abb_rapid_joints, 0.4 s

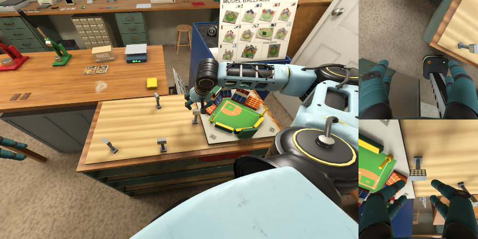R joints 76 81 -82 127 65 -82 -13, 437 -338 134, 30 -17 -94, 48 88 0, 49, tips 19 -33 131, 19 33 131, -19 33 131, -19 -33 131. L joints 71 58 -49 101 -96 116 -51, 467 307 248, 0 0 -100, 0 -100 0, 112, tips 19 66 131, 19 -66 131, -19 -66 131, -19 66 131. Torso joints 689. Base. Head -32 53. Camera 117 -40 581, 51 -32 -80, -53 -85 0
T_ROB_R: MoveAbsJ [75.9,80.8,-82.1,127.4,65.0,-82.0,-12.6], vmax, fine, tool0;
T_ROB_R: g_MoveTo 49.4;
T_ROB_R: Set_thumb [18.5,-32.8,130.7];
T_ROB_R: Set_index [18.6,32.8,131.0];
T_ROB_R: Set_middle [-18.6,32.5,131.3];
T_ROB_R: Set_ring [-18.6,-32.7,131.2];
T_ROB_L: MoveAbsJ [70.8,57.9,-49.3,101.4,-95.9,115.5,-51.5], vmax, fine, tool0;
T_ROB_L: g_MoveTo 111.7;
T_ROB_L: Set_thumb [18.6,66.1,131.0];
T_ROB_L: Set_index [18.6,-66.1,131.0];
T_ROB_L: Set_middle [-18.6,-66.1,131.0];
T_ROB_L: Set_ring [-18.6,66.1,131.0];
Set_torso [688.8];
Set_base [0.0,0.0,0.0];
Set_head [-32.1,52.6];

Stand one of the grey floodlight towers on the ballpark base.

T_ROB_R: MoveAbsJ [74.5,80.5,-82.9,126.8,63.5,-80.2,-12.2], vmax, fine, tool0;
T_ROB_R: g_MoveTo 50.3;
T_ROB_R: Set_thumb [18.5,-32.5,130.6];
T_ROB_R: Set_index [18.6,33.0,130.6];
T_ROB_R: Set_middle [-18.6,32.8,131.3];
T_ROB_R: Set_ring [-18.6,-32.7,131.3];
T_ROB_L: MoveAbsJ [70.8,57.8,-49.3,101.3,-95.9,115.5,-51.5], vmax, fine, tool0;
Set_base [0.0,-0.1,0.0];
Set_head [-32.0,52.6];
